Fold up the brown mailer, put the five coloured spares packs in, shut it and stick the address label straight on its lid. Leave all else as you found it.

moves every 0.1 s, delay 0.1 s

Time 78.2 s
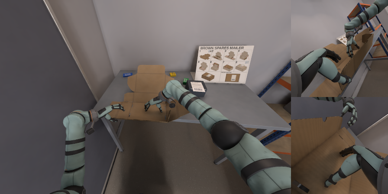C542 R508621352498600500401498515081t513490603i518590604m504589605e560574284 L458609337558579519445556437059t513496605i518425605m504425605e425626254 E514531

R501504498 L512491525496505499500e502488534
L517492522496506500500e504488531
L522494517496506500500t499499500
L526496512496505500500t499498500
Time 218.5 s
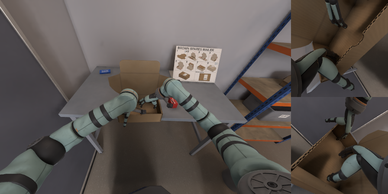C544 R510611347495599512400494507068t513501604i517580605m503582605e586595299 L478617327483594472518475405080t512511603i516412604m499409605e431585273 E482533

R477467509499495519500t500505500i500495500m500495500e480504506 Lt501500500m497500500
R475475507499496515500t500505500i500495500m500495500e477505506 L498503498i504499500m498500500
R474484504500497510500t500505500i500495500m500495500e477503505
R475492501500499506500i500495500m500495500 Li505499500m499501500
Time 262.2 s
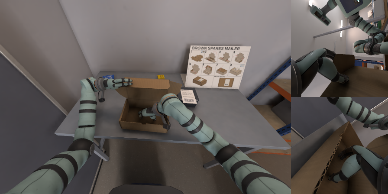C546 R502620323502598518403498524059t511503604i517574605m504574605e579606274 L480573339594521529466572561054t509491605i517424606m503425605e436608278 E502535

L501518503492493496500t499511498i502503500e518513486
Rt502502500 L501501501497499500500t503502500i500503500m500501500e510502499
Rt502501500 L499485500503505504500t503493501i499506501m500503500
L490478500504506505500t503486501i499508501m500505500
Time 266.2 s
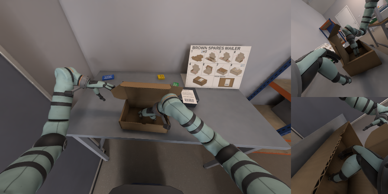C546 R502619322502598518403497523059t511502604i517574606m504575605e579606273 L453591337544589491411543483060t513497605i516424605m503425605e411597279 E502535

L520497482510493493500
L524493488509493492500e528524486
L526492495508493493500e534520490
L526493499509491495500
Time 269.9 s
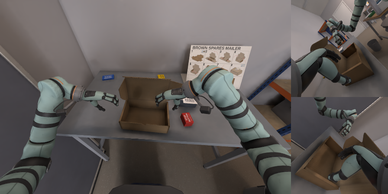C546 R525584317487599510405485526059t512503604i517575606m504576605e600589276 L462588318538592507409539486060t513497605i518424605m503424605e402604265 E502535

R552479497493501511500e529493476 L554507497507503516500
R548483506492501511500e521493483 L551516503505503516500
R543490520491500510500e509492495 L545525510504503514500
R533499534490499509500e497491510 L536534512503502511500
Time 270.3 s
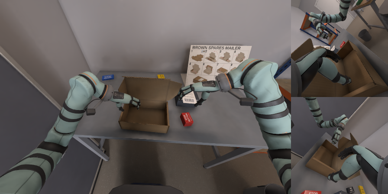C546 R547576317471596500409472530059t512503604i517575606m504576605e612586266 L485592318515598515401516493060t513497605i518424605m503424605e413600278 E502535

R519508544491498507500e485490524 L525540509502501508500
R510513550492497505500e475488534 L513542505501501505500
R507514552492497504500 L504541501
R504511539494498502500 L500535498
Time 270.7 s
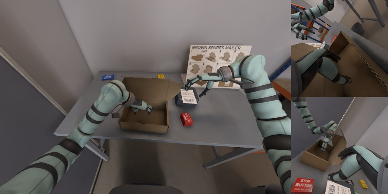C546 R557578335460590484411466531059t512503604i517575606m504576605e607582274 L496609323502599517400502496060t513497605i518424605m503424605e425605277 E502535

R500505516 L499525498
L500514498
R500498498 L499508499
R500499501500500500500
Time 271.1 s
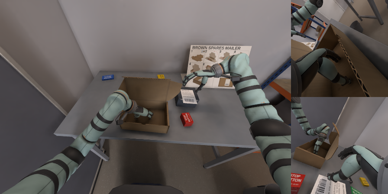C546 R558582345458588479412466531059t512503604i517575606m504576605e601577282 L496619323501598518400502496061t511498604i517424605m503424605e427611272 E502535

Lt504498500
L498507501
R492505500 Lt504498501i501500501
R479515500500501500500 Lt505498501
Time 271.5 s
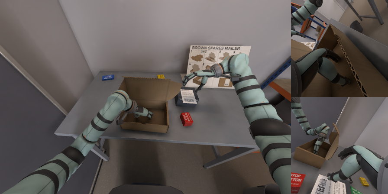C546 R558582346458588478412465531059t512503604i517575606m504576605e600577283 L496619323501598518400502496061t510498604i517424605m503424605e427611273 E502535

R476518496501501500500 Lt505497501i501501501
R483514487502502500500
R491507479503502500500 Lt506497501
R498503474504502501500 Li501501500
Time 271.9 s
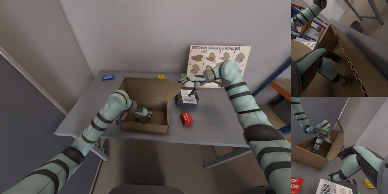C546 R550589343458589481412465533059t512503604i517575606m504576605e599585280 L497619323502598518400502496061t511498604i518424606m503424605e427611273 E502535

R499502471506503502500
R496503471509504502500i501500500e507528470 Lt506497501
R490504473510506502500e500531470
R484503476511507503500e494531471 Lt507496500
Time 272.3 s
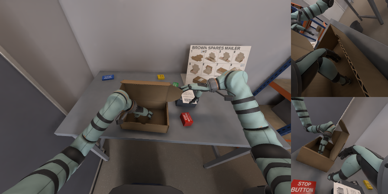C546 R549591332455589493415460533060t512503604i517577605m504576605e604595268 L496619323501598518400502496061t511498605i518424606m503424605e427611273 E502535

R479500480512507504500
R475496487511507505500
R473492494511508506500 Lt507496500
R472490500511508505500i502501499 Lt508495501i501501500
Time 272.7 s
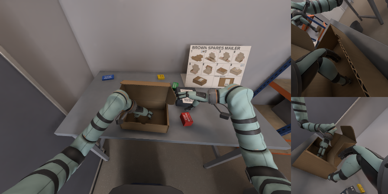C546 R541591324451586514421449536059t512503604i517574606m504576605e599608257 L496619323502598518400502497061t511498604i518424605m503424605e427611273 E502535

R473492505511509503500i502502499e469518499
R474495509510512499500i501504499e467516500 Le504506494
R476497512510514497500i500502500e467513500
R478497514511515496500i499501500m500503500e466511500
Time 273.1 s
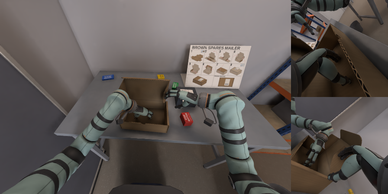C546 R530588326452580535429440538058t513503604i519575605m503574605e587616255 L496619323501598518400502497061t512498604i518424605m503424605e427611273 E502535

R482499516510514495500e467510500 Lt508494501i500501500
R486500516508512495500m500504500e475506501
R497501507503504498500e505498502 Lt509494500
R513501491494491502500m500504500e538489501 Li500502500
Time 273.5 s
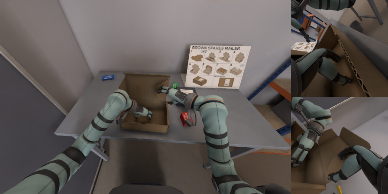C546 R523587334466576555434438544059t513503604i518576605m503574605e574620255 L496619324501598518400502497061t512498605i518424605m503424605e428611273 E502535

R525502482487483504500e549483500
R531502481485481505500e547480499
R534503486485482502500e542478500 Lt509494501i500503501
R539505494486485499500e538474503 Lt510494501i500503501
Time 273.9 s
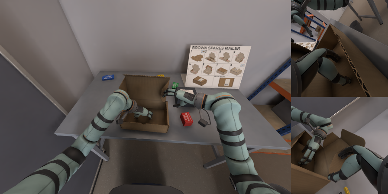C546 R531588327453580536429441539061t513503604i518576605m503577605e592614254 L496619323501598518400502497061t512498604i518423605m503424605e428611273 E502535

R540503493488489497500m500499500e534476499
R537499484492493498500m500498500 Lt510494501
R534496476496497499500 Li500503500
R530494471 Li500503500
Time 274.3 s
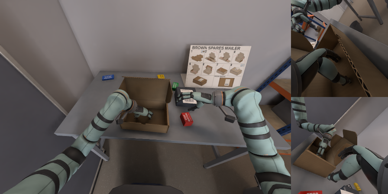C546 R548590321451586515422449535060t513503604i518576605m503577605e606605252 L496619323501598518400502497061t512498604i518424605m503424605e428611273 E502535

R522495476499499499500 L497497498t510493500
R510497489 L493477496
R501498497499499500500 L490457495t503497500i500500501
L490450494t494503500i500498500e487474522
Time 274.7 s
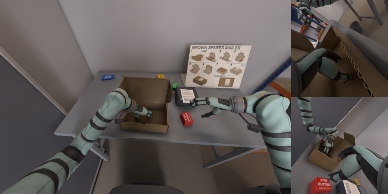C546 R557588312451586513421450535060t513503604i518576605m503576605e613602242 L495615322501598517400502496054t521492605i518426605m503424605e425609274 E502535

L486451494499499499500t492505500e486474520
L479455496498495498500
L470464500497490496500
L460474503496486494500
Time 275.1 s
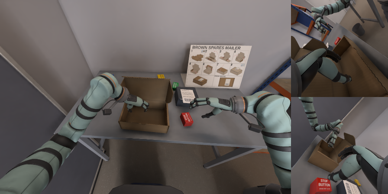C546 R557588312451586513421450535060t513503604i518576605m503576605e614602242 L489595320502599517400503493059t514496605i518425605m503424605e418597282 E502535

L453482504495483493500t499501500e467496484
L451485505495481493500e469500480
L451486505495480493500e470498479
L452487505495480493500e471497478
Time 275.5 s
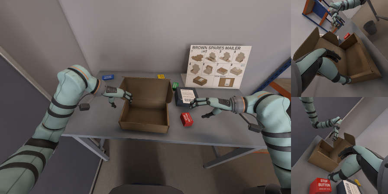C546 R557588312451586513421450535060t513503604i518576605m503576605e614602242 L470586322509599512406512468060t513497605i518424605m503424605e404594276 E502535

L463490504496485495500e480497484
L483495501e492499493
L496498500500499500500e498500499
hold
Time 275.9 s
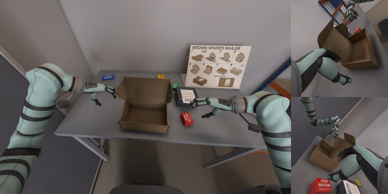C546 R557588312451586513421450535060t513503604i518576605m503576605e614602242 L456582324515599509416517449060t513497605i518424605m503424605e395593270 E502535

hold
hold
hold
R501498499 L501499499
hold
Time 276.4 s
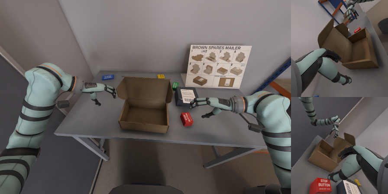C546 R557588312451586513421450535060t513503604i518576605m503576605e614602242 L455582324514599509416517449060t513497605i518424605m503424605e394593270 E502535

R500499499
hold
hold
R498489513499489490500t500498500i500501500m500502500
